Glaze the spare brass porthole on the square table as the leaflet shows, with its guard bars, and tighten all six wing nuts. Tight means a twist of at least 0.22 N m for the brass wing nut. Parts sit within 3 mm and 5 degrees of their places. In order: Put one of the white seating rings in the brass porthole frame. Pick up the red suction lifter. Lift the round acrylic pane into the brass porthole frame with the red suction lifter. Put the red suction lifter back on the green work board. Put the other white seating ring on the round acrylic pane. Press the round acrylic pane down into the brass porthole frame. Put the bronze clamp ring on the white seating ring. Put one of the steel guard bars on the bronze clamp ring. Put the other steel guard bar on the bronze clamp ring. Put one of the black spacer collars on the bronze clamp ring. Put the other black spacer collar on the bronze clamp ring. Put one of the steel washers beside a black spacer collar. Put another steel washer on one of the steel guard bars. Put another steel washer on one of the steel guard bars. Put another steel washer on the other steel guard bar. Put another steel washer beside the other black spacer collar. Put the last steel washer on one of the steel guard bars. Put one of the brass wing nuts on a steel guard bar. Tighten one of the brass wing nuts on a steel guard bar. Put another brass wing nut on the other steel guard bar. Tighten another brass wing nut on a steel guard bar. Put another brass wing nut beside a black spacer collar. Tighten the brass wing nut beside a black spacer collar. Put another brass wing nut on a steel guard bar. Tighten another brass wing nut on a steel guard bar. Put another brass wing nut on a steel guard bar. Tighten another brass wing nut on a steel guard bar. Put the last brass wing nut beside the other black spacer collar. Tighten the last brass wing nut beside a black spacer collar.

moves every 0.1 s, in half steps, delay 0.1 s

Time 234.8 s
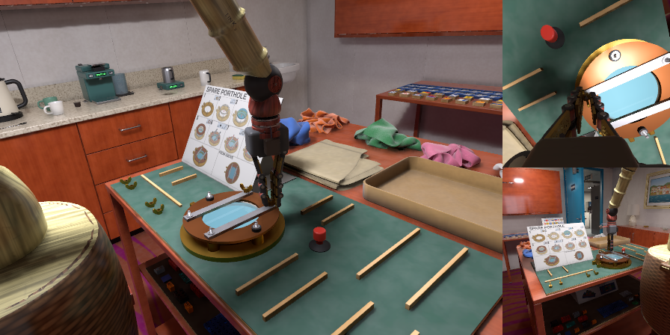C524 R505604433499600500401499489013e454452394

hold
R500494496501502498500
hold
hold
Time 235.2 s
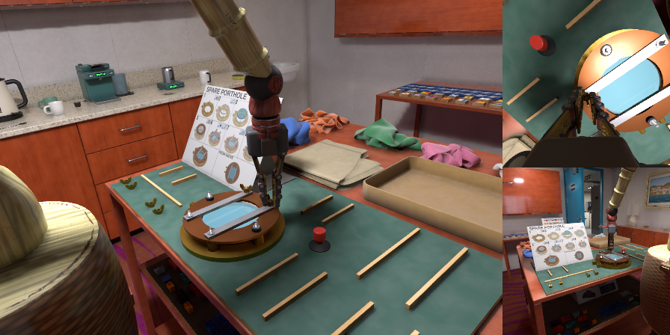C524 R505604433499600500400499493013e453452394

R499494497501550498500
R499494497501590498500
R499494497500568500500
hold
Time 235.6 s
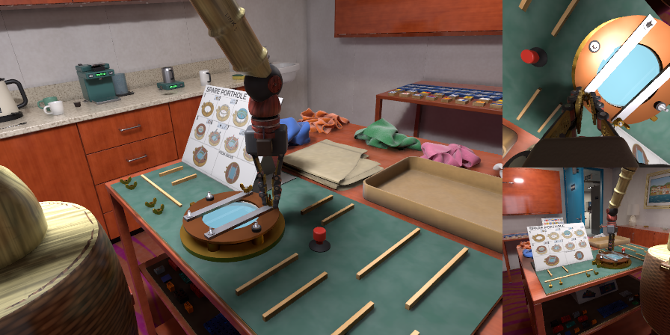C524 R505604433500600500403500526013e453452394

R500494496501506498500
hold
hold
R499494497500542500500
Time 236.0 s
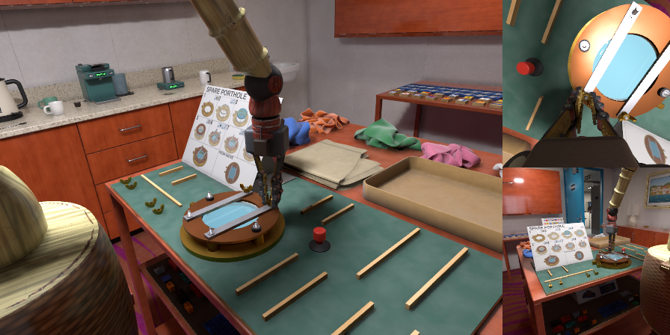C524 R505604433499600501407499535013e454452393

R499494497500574500500
R497494496499556497500
R497494496499524497500
hold
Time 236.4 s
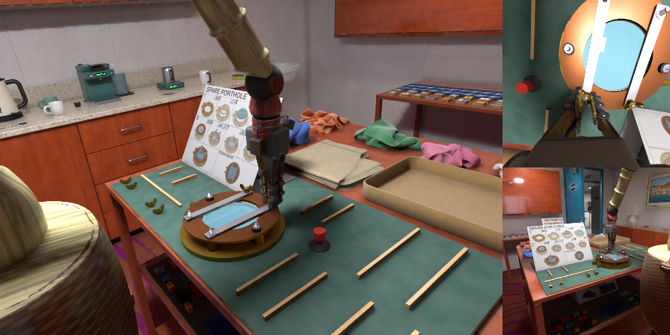C524 R506604433500600501424500565015e453452393

hold
R497496496498502499529
hold
hold
hold
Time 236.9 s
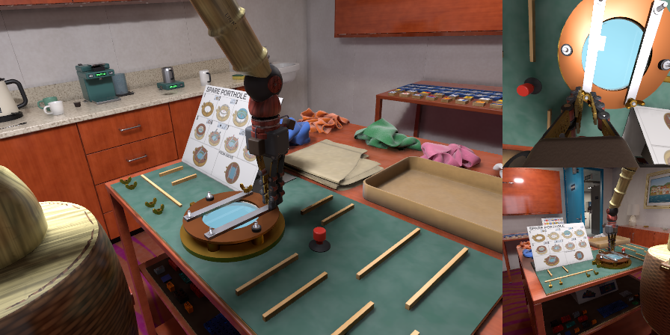C524 R506604432500600500425500566018e453452393

hold
hold
hold
hold
